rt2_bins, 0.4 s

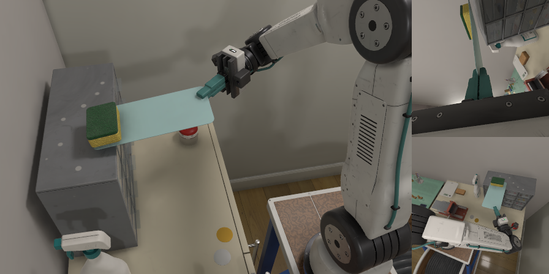R 504 -357 354, 81 57 -10, -13 0 -99, 1. Camera 615 264 903, -12 -66 -74, -98 19 0

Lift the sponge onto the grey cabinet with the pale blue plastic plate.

0 166 129 144 129 155 127 255
